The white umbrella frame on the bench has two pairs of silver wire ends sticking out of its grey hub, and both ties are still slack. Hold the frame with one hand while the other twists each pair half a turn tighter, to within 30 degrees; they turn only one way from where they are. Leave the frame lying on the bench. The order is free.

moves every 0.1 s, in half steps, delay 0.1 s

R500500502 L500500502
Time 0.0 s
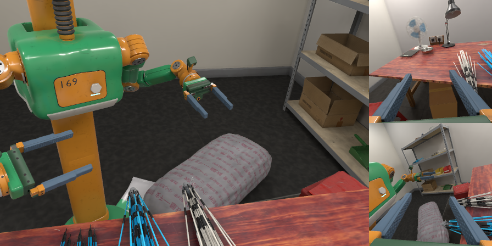C534 R447603375574507567559542431080e371608373 L528615437549518415413507451080e452622500

R500494502 L500494502
R498482502e500482500 L498482502e500482500
R498464502e500464500 L498464502e498464500
R498452502e500454500 L498452502e500454500
R500448502e500452498 L500446502e504454503
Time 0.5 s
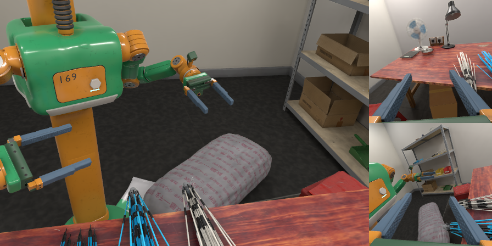C534 R447598375574507567559543431080e371605373 L528610437549518415413507451080e453618500

R500450502e500454498 L500450502e504456503
R500454502e500458500 L500456500e500456502
R498458502e500458500 L498460502e498458500
R498470502e500462502 L498468502e495462495
R500484502e500476502 Le495476493
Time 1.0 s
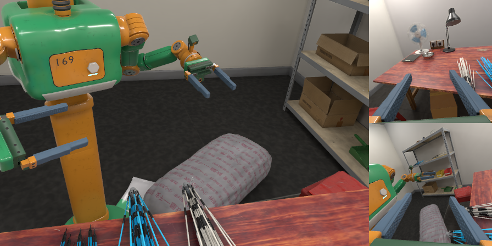C534 R447586375574507567559542431080e371593373 L528598437549518415413507451080e453606501

R500496502 L500496502
hold
hold
hold
R503506505502502502500 L501508494502504498500
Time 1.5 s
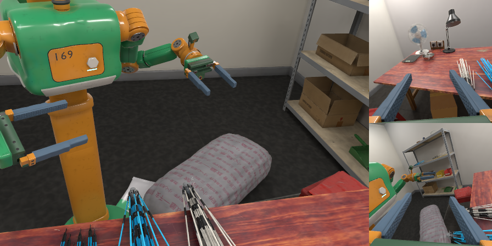C534 R447585375574507567559543431080e371590373 L528597437549518415413507451080e453603500

R511516510503506507500 L503518482506510499500
R523530518508512511500 L506536464514518498500
R535542524512518516460 L510552451520526499460
R540550527513520520460 L509556443523530498460
R540552527513522520470 L505556442525530498460
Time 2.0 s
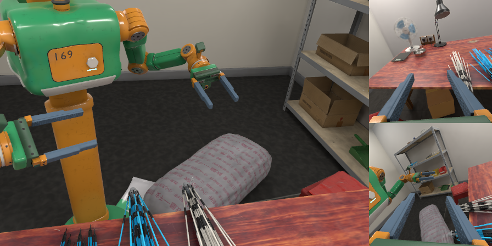C534 R453592379579510560547552429055e368592376 L530606428536527411407512467059e462604501

R538552526515522521500 L499552441525530498468
R536552526515520521500 L497548441525530498500
R536554526513520520500 L493546442525530498500
R537554524513522520500 L489544445523530498500
R537554524513522520500 L484540451523530498500
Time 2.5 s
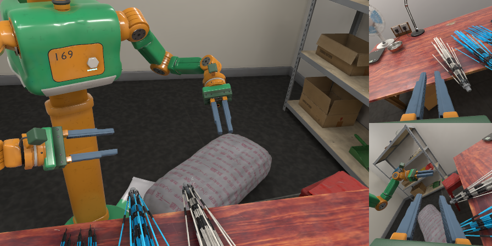C534 R464606386587519546523568430035e366596380 L530619412511546412402518497017e483602497

R537554524513522520500 L481536456523530498500
R537554524513520520500 L480534462525530498500
R537554524515520521500 L477532466525530498500
R535556522513522522500 L474528472523530498500
R535556524513522522500 L473526479523532498500
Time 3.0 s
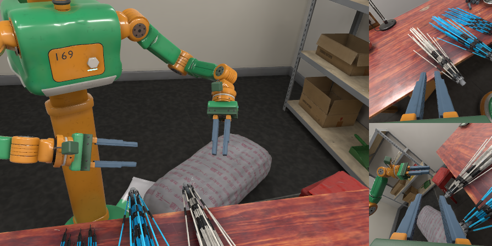C534 R474620392590530533497578438035e369599381 L525629402489564424405517528017e499598488

R535552524513520520500 L474522488523532498500
R537554524515522521500 L473520492523530498500
R535556522513522520500 L474518498523530498500
R535558522513522520500 L473516502523530498500
R535558520515522521500 L474514508523532498500
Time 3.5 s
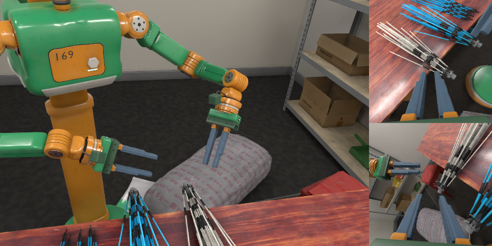C534 R483632398589541522475582449035e379606387 L520634399473577442416511553017e507594475

R533556520515522523500 L478514513523532498500
R534556518513522522500 L479516517523530498500
R534556518513520520500 L477518517523530498500
R532552515513518518500 L479522519521528497500
R525544510512516516500 L481524517517522497500
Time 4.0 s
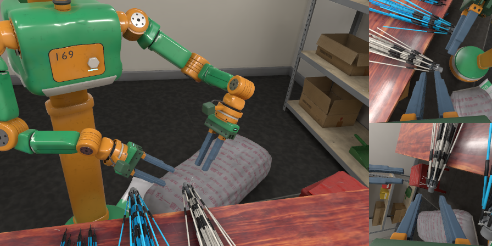C534 R495648403582556511450581468035e393613400 L514639403461588472437497577017e510591463

R517532507508512513500 L482526509511512498500
R510520504503508509500 L486522500
R502508500501504504500 L490514498
L494504499500500500500
hold
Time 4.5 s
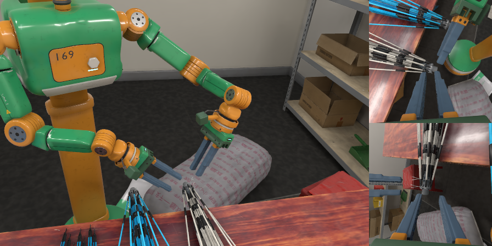C534 R499654404578562508441577477035e401613405 L511645404460590481443492582017e509592459

R498500502
hold
hold
hold
L496498501
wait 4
R496498499e500496488
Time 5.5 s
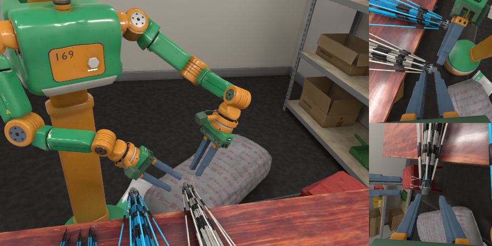C534 R499654404578562508441577476035e401613405 L511645404460590481443492582017e509592459

Re500492478
R502498500 L502500502496510499500
R508498501 L505502505488526498500
R516500503500502498500 L505502505477550492500
R524502504 L502502502464576484500
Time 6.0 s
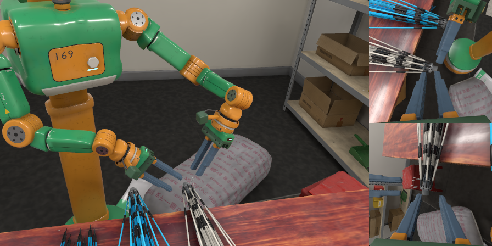C534 R499654404578562508441577477035e401612403 L512645404459589481450495587017e509592459

R526506504 L498500502457592479500
R524510504 L496498501455596479500
R518510503e525488498 L496498499455596479500
R510508502498502500464e517490493 L498498500455594479500
R504502501e509494493 L498500502455596477500
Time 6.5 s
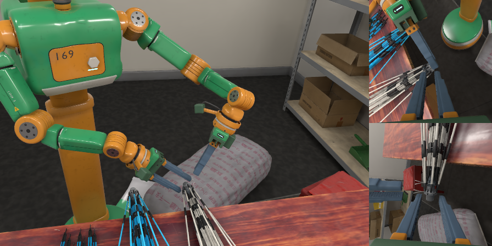C534 R506656405579561507441578477035e408610404 L512645404458589481519529594017e509591459

Re504498499 L498500502453596476500
L496498501458586481500
L496498501468570485500
L498500502482542489500
L498500502491518494500
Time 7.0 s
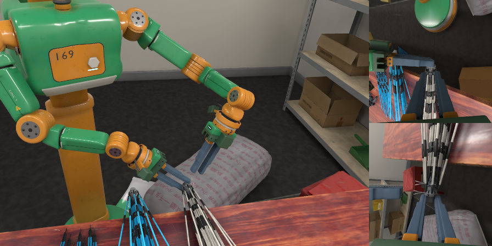C534 R507657405579561506441578477016e409609403 L512645404458589481582546533017e510590459

hold
hold
L496502499500500500496
L492508497
L490514496502498500500
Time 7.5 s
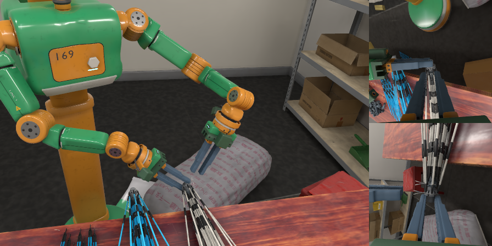C534 R507657405579561506441578477016e409609403 L512645404458589481587545518017e510590459

L488518496
L486518496
L486518496
L490514496
L494508499
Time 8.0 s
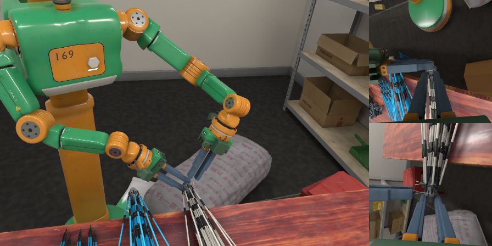C534 R507657405579561506441578477016e409609403 L510650403458589481587545519013e508592458

hold
L496500501
L496500501500500498488
hold
hold
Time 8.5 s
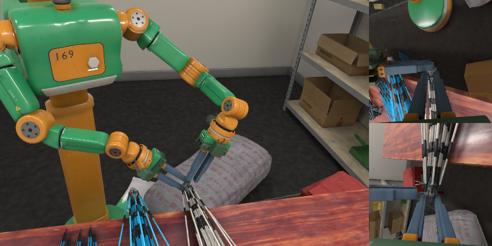C534 R507657405579561506441578477016e409609403 L509651403459589481587545519013e508593458

L498498500
L498498500502496502500
L498498500509476506500
L498498500521452509500
R498500502 L498498502532430515500
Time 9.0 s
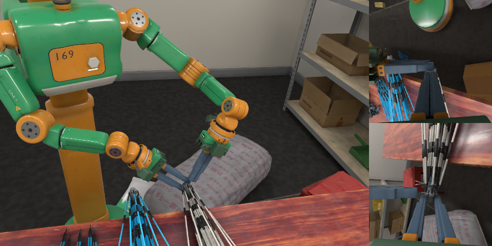C534 R507657405579561506441578477016e409609403 L509651403459589481585545527000e508593458

L498498502539414521500
L498498502543406521500
L498498500545404521500
L496498499545404521500
L496498499543406521500
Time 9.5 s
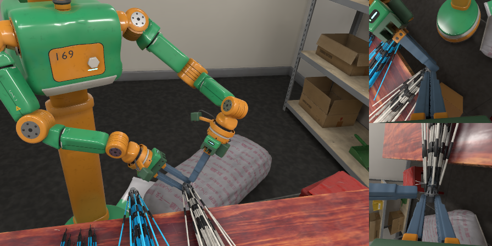C534 R507656405579561506441578477016e409609403 L509651403459589481532533589000e507594458

L496498501543404523500
L498498502543404523500
L498498502543404521500
L498498500543404521500
L498498500543406521500
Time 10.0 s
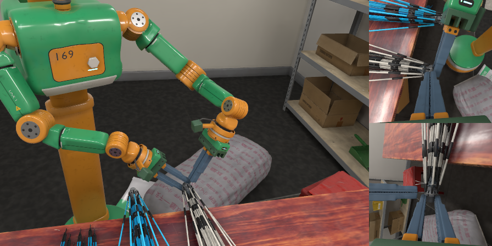C534 R507657405579561506441578477016e409609403 L509651403459589481454498589000e506595457

L498498502543406521500e501500496
L498498502543404521500
L498498502543406521500
L498498502538420518500
L498498500528438515513
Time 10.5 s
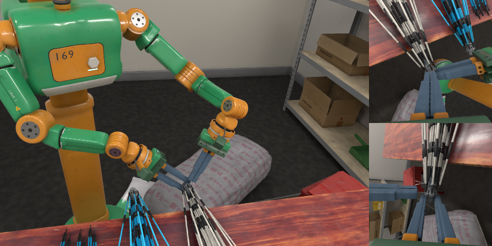C534 R507656405579561506442578477016e409609403 L509651403459589481409459507000e505596457

L496498499515464508500
L498498502506486503500
hold
hold
L502490502
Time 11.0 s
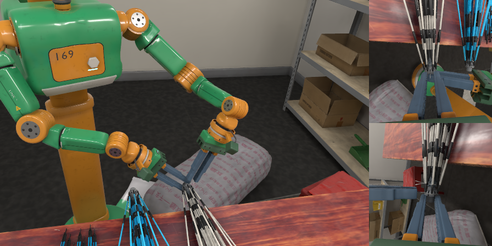C534 R507657405579561506441578477016e409609403 L509651403458589481415454474013e505597456

L506480501
L510480487
L508488473498504498500
L504494476489524494500
L500498490478546488500
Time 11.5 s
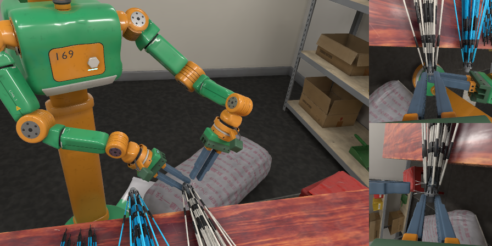C534 R507657405579561506441578477016e409609403 L511648400459589481414455476013e506594453

L498498500466570482500
L498498502461586479500
L498500502457594479500
L498500502457594479500
L496500501455594479500
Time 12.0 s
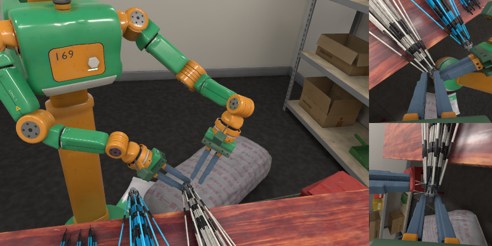C534 R507657405579561506441578477016e409609403 L512648399459589481416470545013e506593452

L498498500455596479500
L498498502457594479500
L498498502457594479500
L498500502455596479500
L496500501455596479500
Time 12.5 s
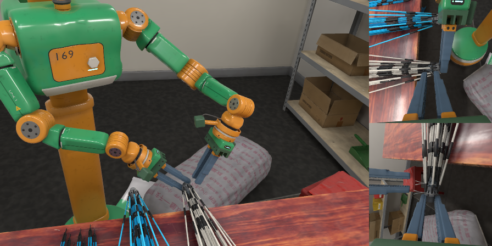C534 R507657405579561506441578477016e409609403 L512648399459589481480512597013e507592452

L496498499455594479500
L498498500457594477500
L498500502457594477500
L498500502457592479500
L498500502462580482500
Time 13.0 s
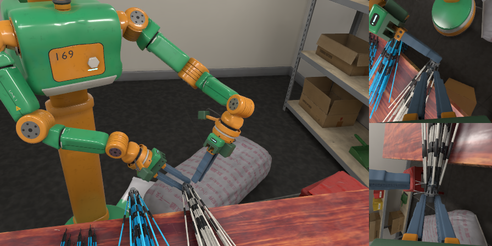C534 R507657405579561506441578477016e409609403 L512648399459589481563543565013e508591453

L498498502472562485500
L496498501483536491500
hold
hold
hold
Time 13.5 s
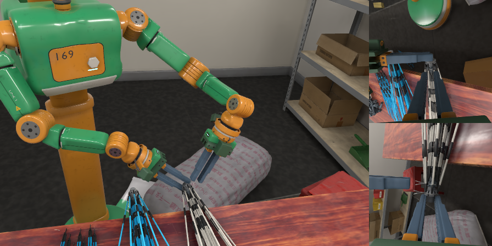C534 R507657405579561506441578477016e409609403 L512648399459589481587545519013e508591453

hold
hold
hold
hold
hold
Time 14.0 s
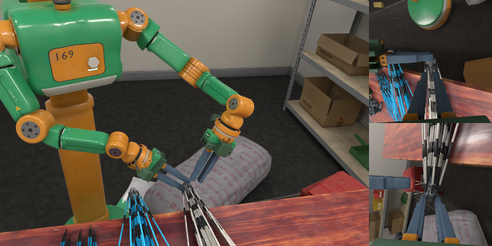C534 R507657405579561506441578477016e409609403 L512648399459589481587545520013e508591453

hold
hold
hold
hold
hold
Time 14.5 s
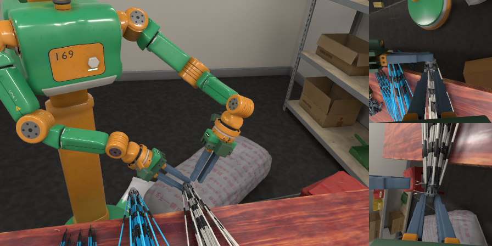C534 R507657405579561506441578477016e409609403 L512648399459589481587545520013e508591453

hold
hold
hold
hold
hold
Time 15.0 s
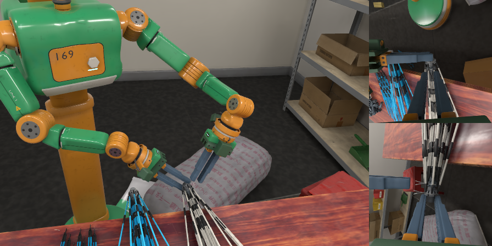C534 R507657405579561506441578477016e409609403 L512648399459589481587545520013e508591453

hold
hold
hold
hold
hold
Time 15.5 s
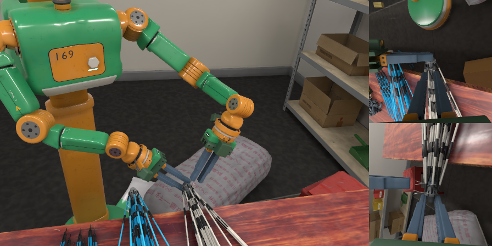C534 R507657405579561506441578477016e409609403 L512648399459589481587545520013e508591453

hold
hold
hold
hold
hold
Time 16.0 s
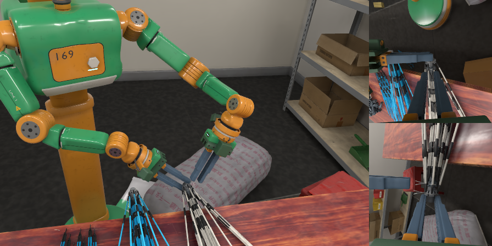C534 R507657405579561506441578477016e409609403 L512648399459589481587545520013e508591453

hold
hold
L498504500
L496508499
L492512499500500502500
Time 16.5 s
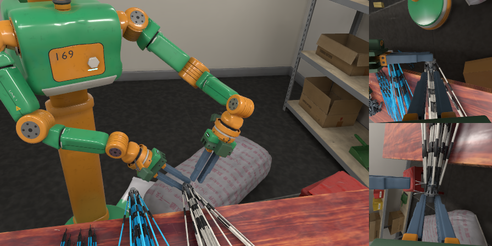C534 R507657405579561506441578477016e409609403 L512648399459589481587545520013e508591453

L490516498
L492514499
L494508499
hold
L496500499
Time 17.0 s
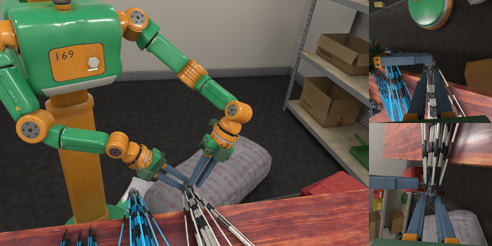C534 R507657405579561506441578477016e409609403 L510651398458589481587546520013e507592452

L496500499498500500487
hold
L498498502500500500500
hold
L498498502502496500500
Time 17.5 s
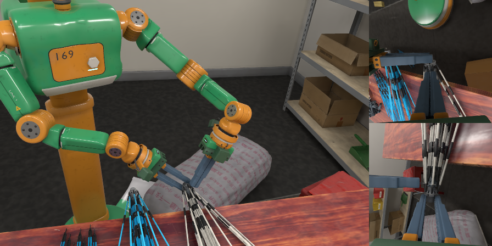C534 R507657405579561506441578477016e409609403 L510652398458588480587546520000e507592452

L498498502511478506500
L498498502522454512500
L498498502534430516500e502496498
L498498502542414519500
L498498502545408521500
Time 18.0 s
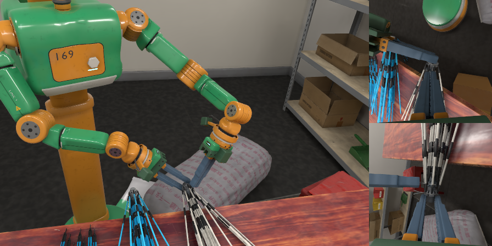C534 R507657405579561506441578477016e409609403 L510652398458589481573546551000e507592452

L498498502543410523500
L498498502532430517500
L498498502522452512500
L498498502517466507500
R498498502500500500500 L498498502494510497500
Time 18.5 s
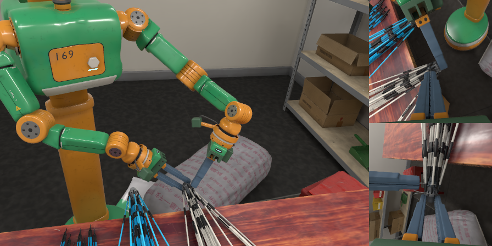C534 R507657405579561506441578477016e409609403 L510652398458588481514528595000e506592451

hold
hold
L496498501500500500500
hold
hold
